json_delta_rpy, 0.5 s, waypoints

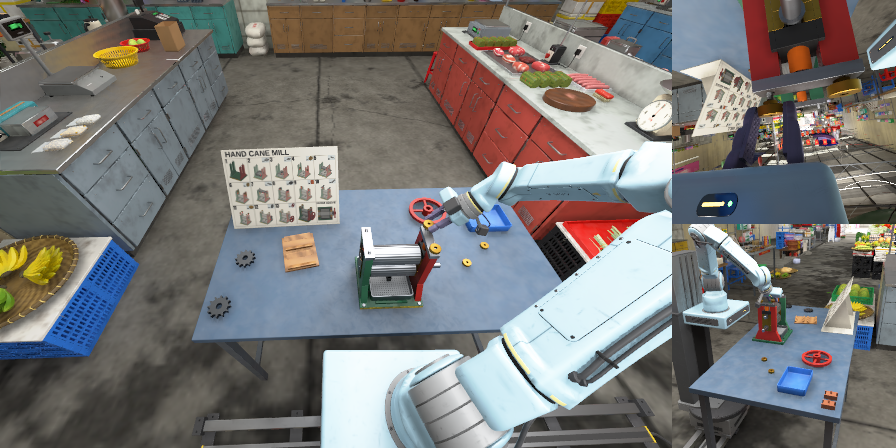R 456 -79 258, -2 65 -76, -100 -3 0, 27. Base. Head 0 49. Camera 17 184 779, 65 0 -76, 0 -100 0

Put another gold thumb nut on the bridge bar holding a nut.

{"arm": {"position": {"x": -1.5, "y": 4.7, "z": -6.6}, "rotation": {"roll": -0.2, "pitch": -0.1, "yaw": -18.4}, "grip": 0.26}, "base": {"forward": -0.1, "left": 0.0, "turn_left": 0.0}}
